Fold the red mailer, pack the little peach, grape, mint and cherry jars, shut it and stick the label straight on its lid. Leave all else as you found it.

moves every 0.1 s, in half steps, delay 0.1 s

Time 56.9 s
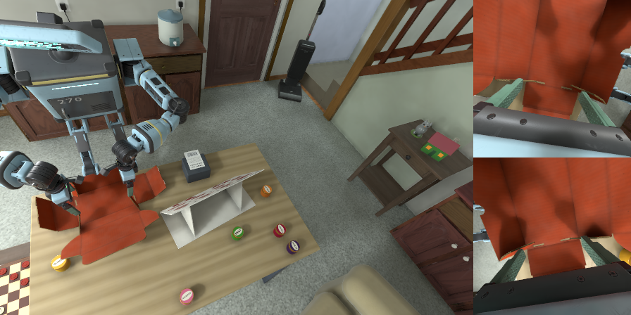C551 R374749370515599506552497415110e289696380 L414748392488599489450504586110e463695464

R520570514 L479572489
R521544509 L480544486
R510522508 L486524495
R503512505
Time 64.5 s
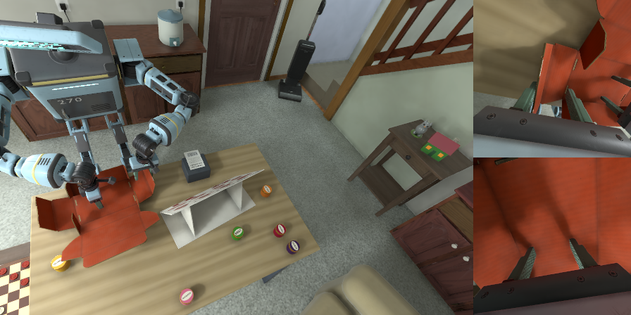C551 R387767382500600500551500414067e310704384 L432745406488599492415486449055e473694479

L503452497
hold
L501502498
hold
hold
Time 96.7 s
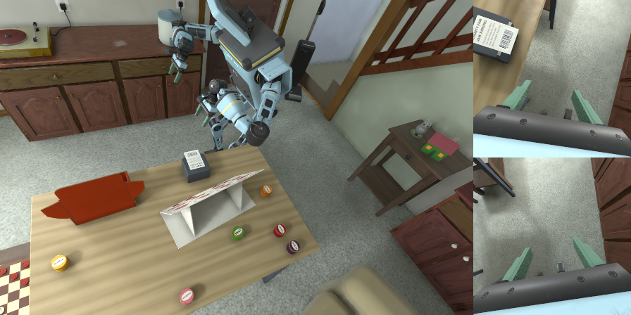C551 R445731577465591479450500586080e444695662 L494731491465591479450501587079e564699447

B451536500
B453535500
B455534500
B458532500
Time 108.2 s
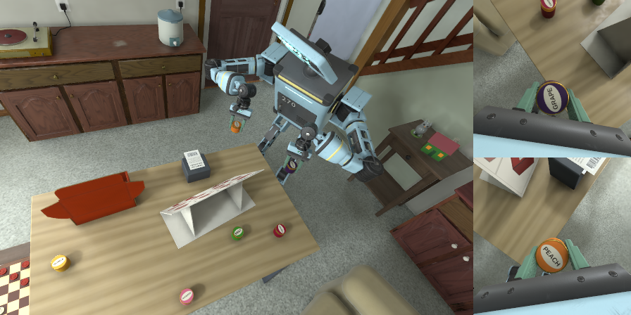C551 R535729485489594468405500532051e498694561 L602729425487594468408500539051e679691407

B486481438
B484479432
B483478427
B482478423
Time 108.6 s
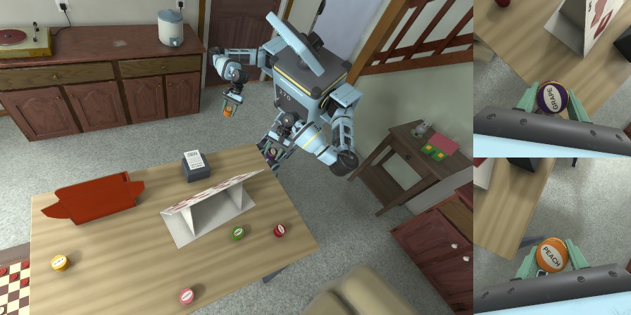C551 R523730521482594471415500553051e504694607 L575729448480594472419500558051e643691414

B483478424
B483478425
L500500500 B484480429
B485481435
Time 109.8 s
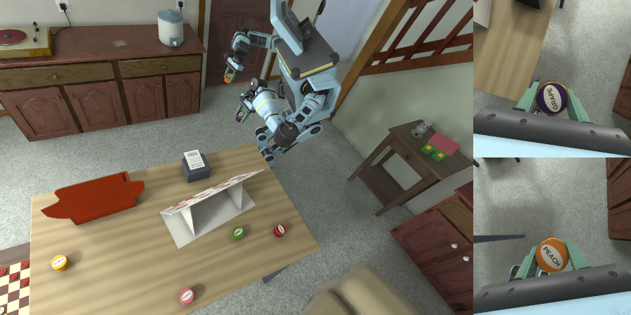C551 R522729591472594481444500583051e539694678 L540729503470594482449500586051e588691445

B523495500
B531493500
B538490500
B544489500
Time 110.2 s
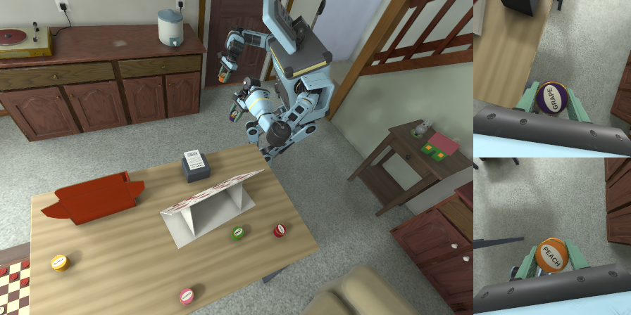C551 R509729591472594481443500582051e526694678 L527729503470594482449500586051e575691445

B549488500
B555486499
B560485499
B564485500
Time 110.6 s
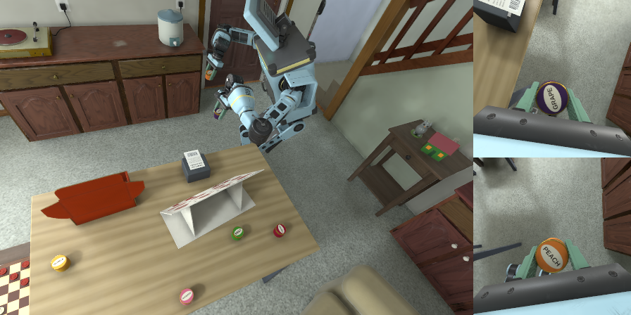C551 R484729592472594481444500583051e502694679 L502729505470594482449500586051e551691446

B566484500
B567484500
B567484500
B567484500
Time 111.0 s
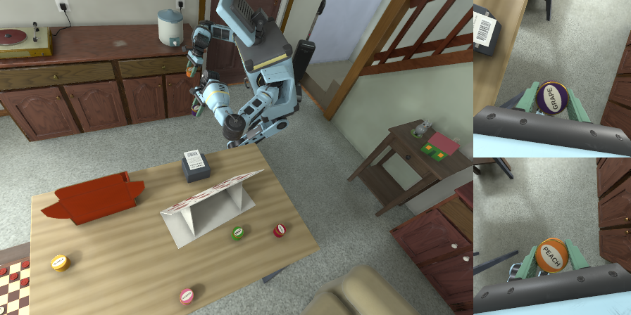C551 R458729593472594481444500583051e479694679 L475729505470594482449500586051e528691446

B565484499
B563484499
B559485500
B555487500
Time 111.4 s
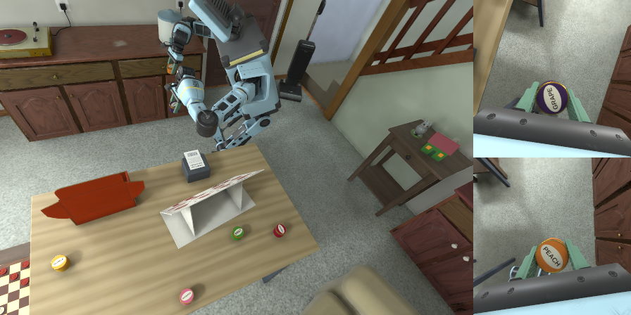C551 R425730594472594481444500583051e443694680 L443729506471594482449500586051e491691447

B549488500
B544489500
B537491500
B529493500
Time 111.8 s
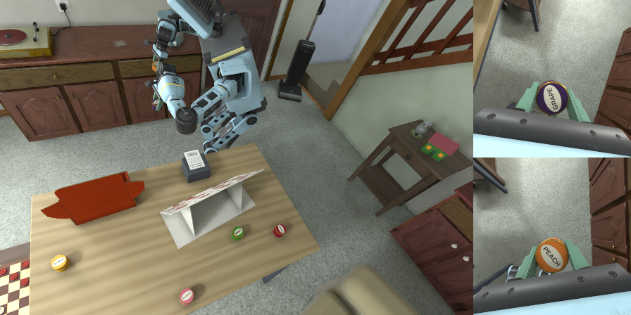C551 R404730595472594481444500583051e423694681 L422729507471594482449500586051e471691448

B522495500
B514497500
B506499500
B503499503
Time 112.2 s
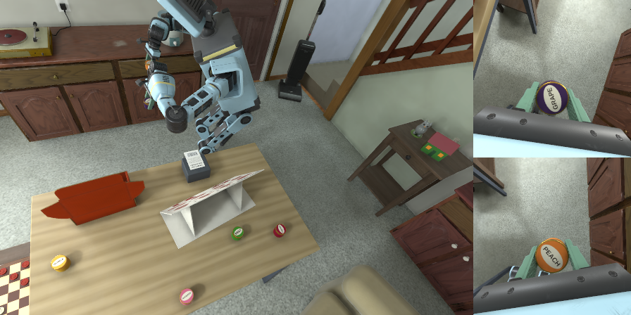C551 R397730595472594481444500583051e416694681 L415729507471594482449500586051e464691448

B506497510
B512495519
B518493527
B523492534
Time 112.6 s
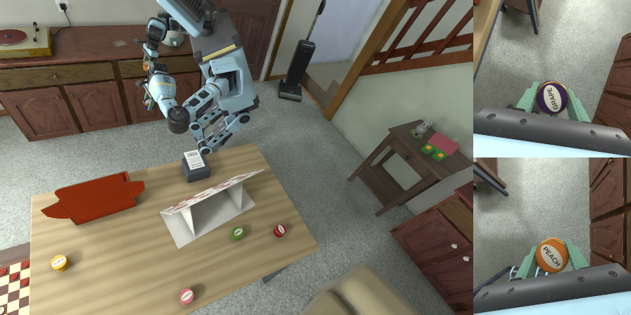C551 R394729591472594480440500580051e410694679 L415729504471594481446500584051e465691447

B527490542
B531488549
B535487555
B540486561
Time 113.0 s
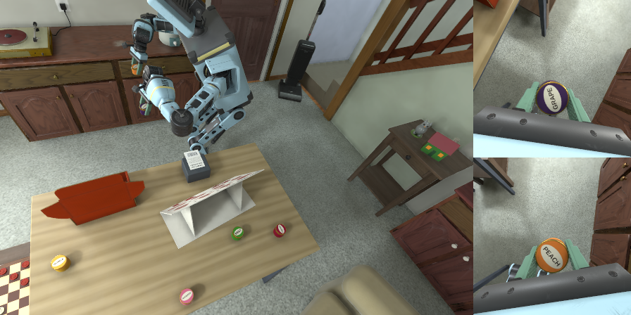C551 R380729576475594477430500572051e387694666 L413729493474594477435500576051e470691444

B543486566
B546485571
B548484575
B550483578
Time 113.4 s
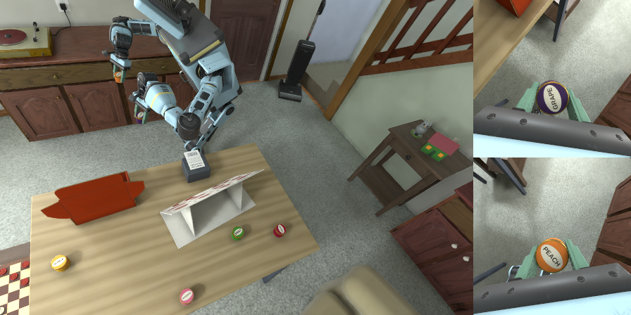C551 R362729546482594471415500553051e344694632 L413729473480594472419500559051e482691438

B552483580
B553483581
B554483583
B553483582
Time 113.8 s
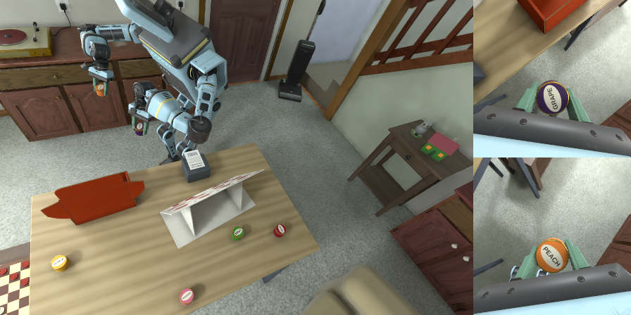C551 R352730515488594468406500534051e319694601 L418729455486594468408500540051e490691436

B552483581
B550483578
B549484576
B547484572
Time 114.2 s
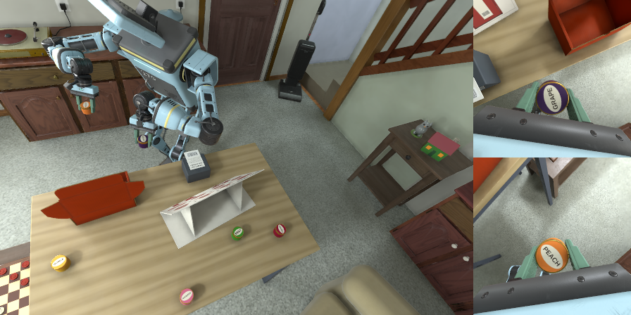C551 R348730479497594466400500509051e296694553 L427729436495594466401500516051e503691436

B544485568
B541486564
B537487559
B534488553
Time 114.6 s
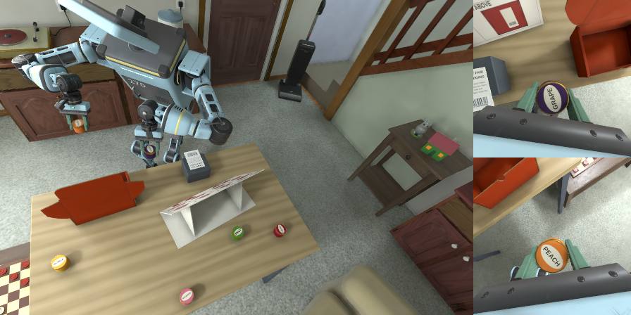C551 R354730445504594466401500487051e285694500 L440729422502594466400500494051e515691439

B529489545
B525491538
B520493531
B515494524
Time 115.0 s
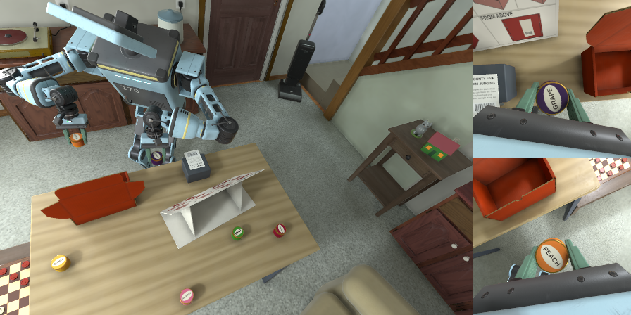C551 R359730429508594467403500476051e284694479 L447729416506594466402500482051e519691441

B509496516
B504498507
hold
hold
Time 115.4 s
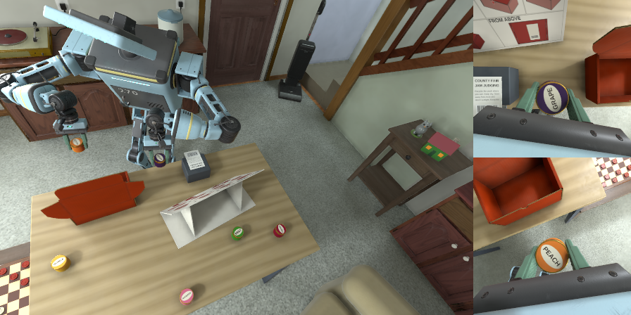C551 R361730424509594467404500472051e285694468 L450729414508594466402500479051e521691442

hold
hold
L465508476500498500500
L430518452500494500500e429498456
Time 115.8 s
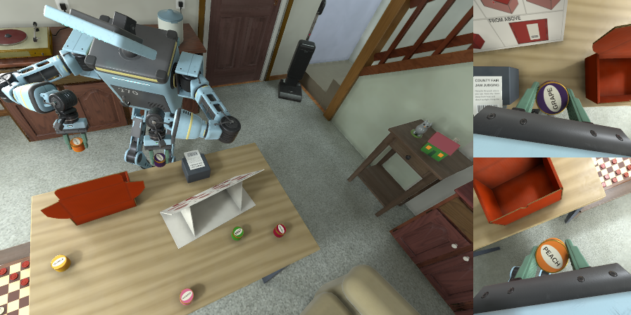C551 R361729424509594467404500472051e285694468 L448729412508594466402500478051e518692440

L415522441500494500500e416490453
L415520439500494500500e414494460
L417520440500494500500e413502466
L418520438498494500500e413506472
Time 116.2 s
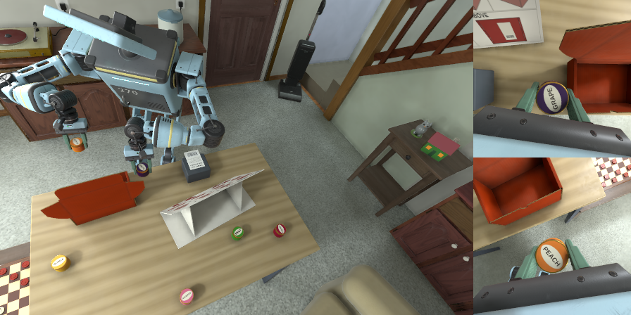C551 R361729424509594467404500472051e285694468 L432734400510594468404501473051e504691432

L422520435498494500500e412506479
L423518431e411502483
L424518428499496502500e408500488
L432516433499496502500
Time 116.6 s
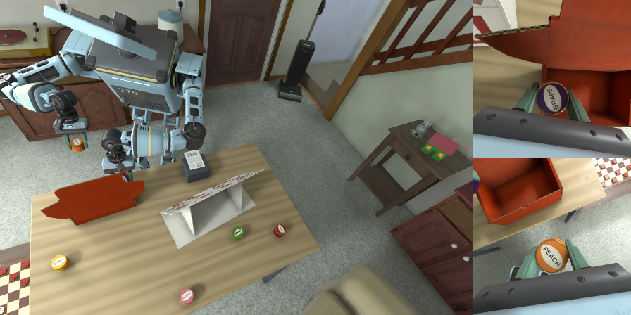C551 R361730424509594467404500472051e285695468 L413739383511594468405501469051e480692426

L458508457498498500500
L486502487
L500498498
hold
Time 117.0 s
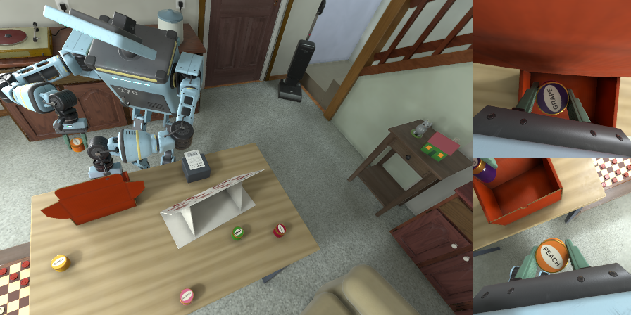C551 R361730424509594467404500472051e285694468 L408740378511594468405500468051e473692426

L500506500
L498540499
L495576497
L493590498
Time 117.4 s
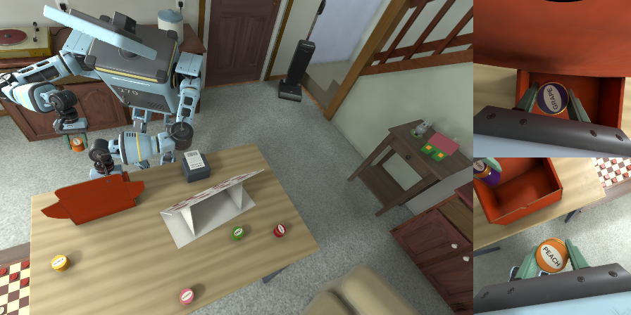C551 R361730424509594467404500472051e285694468 L407748377511594468405500468051e472696426

L495584497e488536509
L498564499
L498542500
L500522500
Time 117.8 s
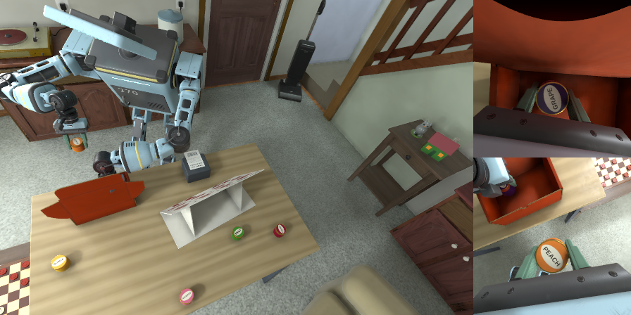C551 R361729424509594467404500472051e285694468 L407762377511594468405500468051e470702428

L500506500
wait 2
L500500500500500500515
L500498500
L500492500
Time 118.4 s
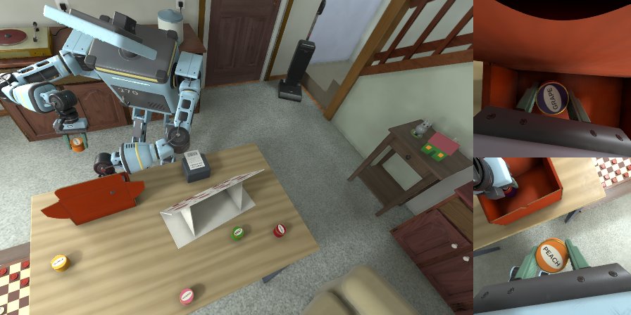C551 R361730424509594467404500472051e285694468 L407764377511594468405500468060e469703428

L500478500
L500442500
R502500493 L502408501
R518508456500498500500 L516400515502500501500e528448487
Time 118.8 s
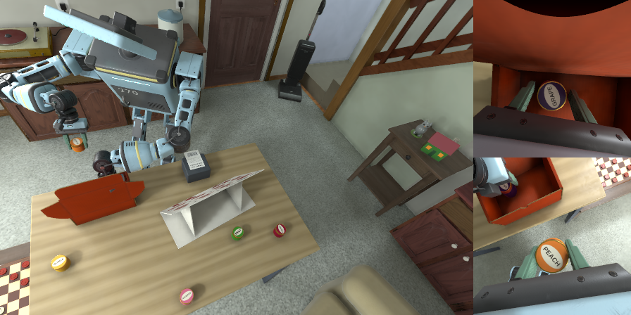C551 R361730424509594467404500472051e285694468 L406757377511594467405500468066e470701428

R535516417 L535414532506502500500
R545518398500498500500 L556440550508504500500
R546518396498496500500 L572468566510506500500
R545518398498496500500 L579482575512506499500
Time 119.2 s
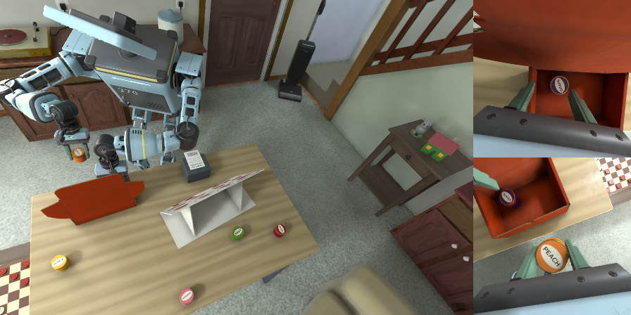C551 R368732409510594468404500471051e294696459 L413739384510595470405500470066e480692426

R544518396 L580484579512506499500e591496518
R544518394500496500500 L580486579512506499500
R542518397e580492457 L579486577514508499500
R542518397498498499500e585490460 L580486579514508499500e584482532
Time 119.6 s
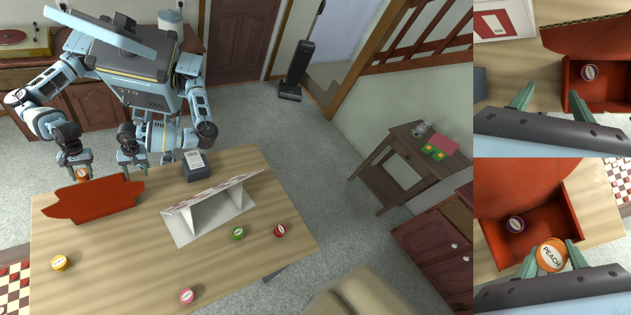C551 R378737387510594469405500468051e310698449 L430735400509597477403503475066e500692430

R542516403498498499500e588490465 L574486574512506499500e581470533
R526510440498498500500 L547492546e551480522
L517498516
hold
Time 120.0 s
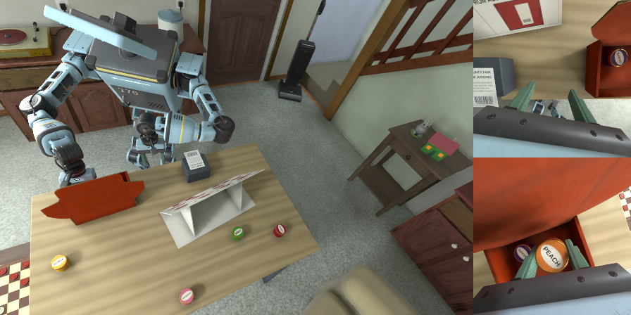C551 R387740368511594469406500467051e327696442 L444732415508598483402504479066e515687437

L498500500502500500500
hold
R502500500
hold
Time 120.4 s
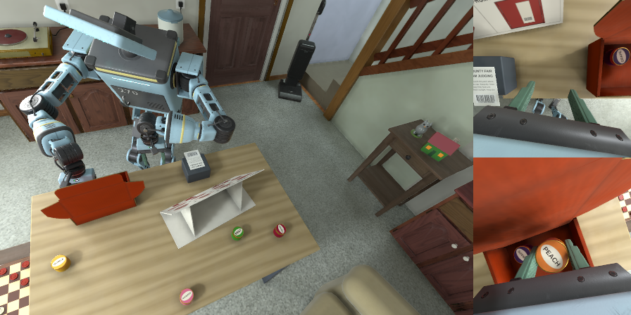C551 R386740368511594468406500467051e327696442 L444732415508598485402505480066e515687437

L500500500
L502500500
hold
hold
hold
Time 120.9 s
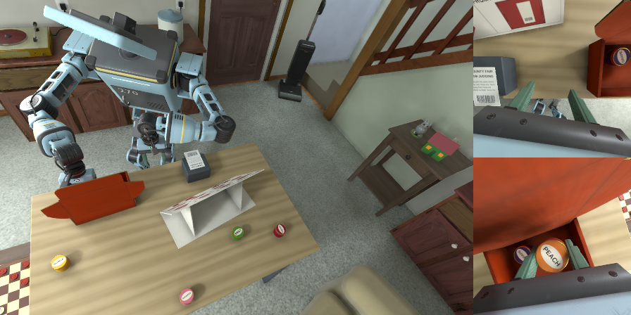C551 R386740368511594468406500467051e327696442 L445732415508598485402505480066e515687437

R507538494500498500500
R512578489500496500500
R508594492 L502502500
R501584498
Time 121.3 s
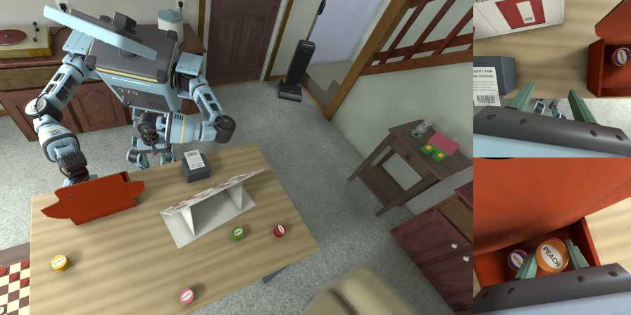C551 R388751367512594468406500465051e330700442 L445732415508598485402505480066e515688437

R500566500
R500544500
R500522500
R500506502
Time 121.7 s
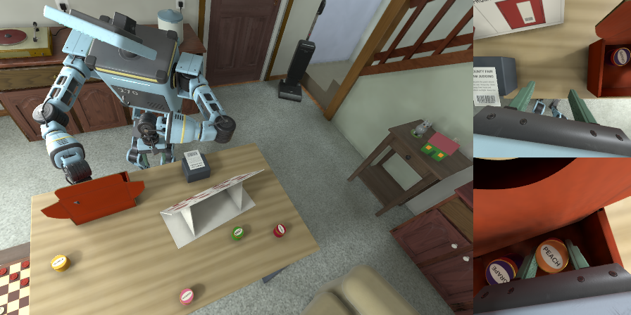C551 R388764366512594468406500465051e333707444 L445732415508598485402505480066e516688437

hold
hold
R500500500500500500515
R500496500
R500490500
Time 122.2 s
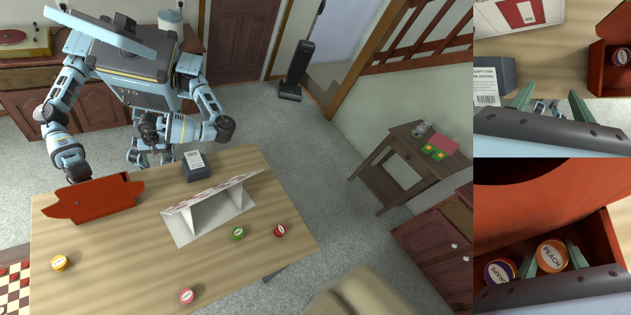C551 R388764366512594468406500465052e333707444 L445732415508598485402505480066e516688437

R500478498e495484495
R500446498e490468492
R499412502e484458492
R492400518500502500500e468458496
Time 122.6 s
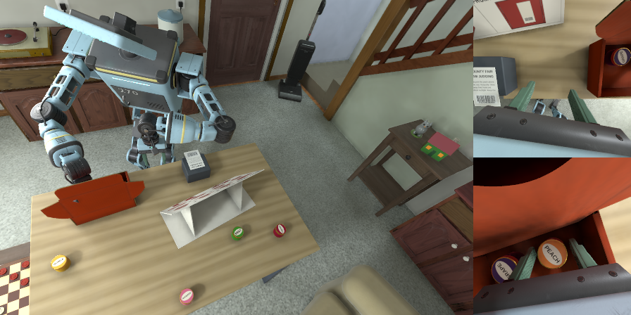C551 R388758366512594468406500465066e331704443 L445732415508598485402505480066e516688437

R483414537500504500500e451466504
R472440563500506500500
R463464583500508500500
R457480593502510500500
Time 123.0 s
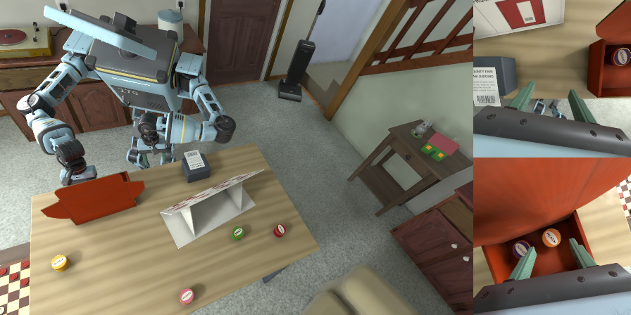C551 R384740374511594467405500467066e321697444 L445732415508598485402505480066e516688437

R458484595502510500500
R458486597502510500500e430498540
R458484597502510500500
R458484597502510500500
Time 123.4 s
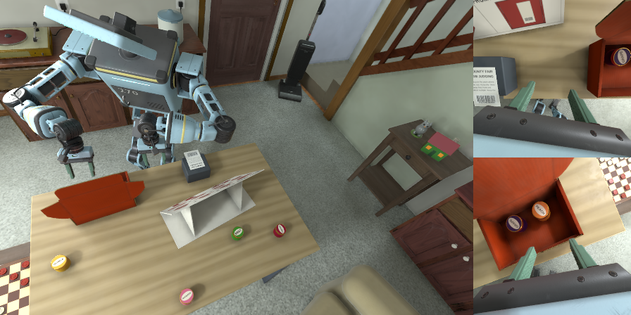C551 R375735395509594466403500475066e304697452 L445732415508598485402505480066e516688437

R458486597502510500500
R458486595500510500500
R463486590500510500500
R477492555
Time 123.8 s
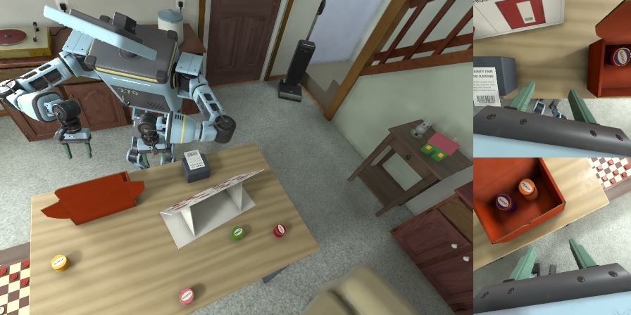C551 R365732416506594466402500482066e291697462 L445732415508598485402505480066e516688437

R492500518
hold
R500502500
hold
